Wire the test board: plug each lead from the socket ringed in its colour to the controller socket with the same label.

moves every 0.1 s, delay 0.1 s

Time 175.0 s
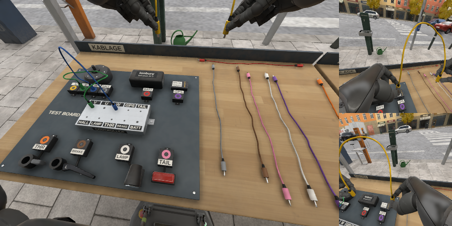C555 R535534336434575512519500598001t517536624i516559627m507545563r490543556l478542551e623520259 L491535341567574496494500400001t514464624i516442626m507455563r489457556l478458551e389528290

L500499499
Rt499510497i502489497
hold
hold
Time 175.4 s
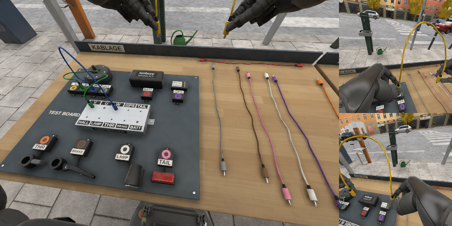C555 R535535336434575512519500598001t517536624i516559627m507545563r490543556l478542551e623520259 L491535341567574496494500400001t514464624i516442626m507455563r489457556l478458551e389528290

L500499499
R500499499
hold
hold
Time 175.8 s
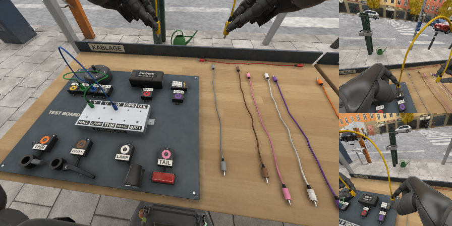C555 R535535336434575512519500598001t515536624i516559627m507545563r490543556l478542551e623520259 L491535341567574496494500400001t514464624i516442626m507455563r489457556l478458551e389528290

L500499499
B499503500
B496511500
B493523500
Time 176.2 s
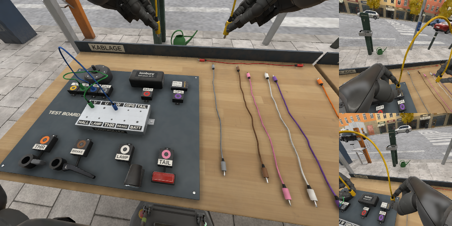C555 R535535336434574512519500598001t515536624i516559627m507545563r490543556l478542551e623520259 L491535341567574496494500400001t514464624i516442626m507455563r489457556l478458551e389528290

B489535500
B486545501
Rt500509497r500499500 B483553501
B482559500
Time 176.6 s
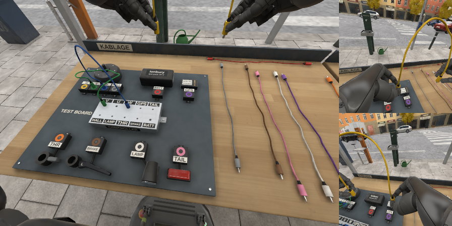C555 R535535336434574512519500598001t515536624i516559627m507545563r490543556l478542551e622520259 L490535341567574497495500400001t514464624i516442626m507455563r489457556l478458551e387529289

B482560500
B481560500
B482557500
B484552500
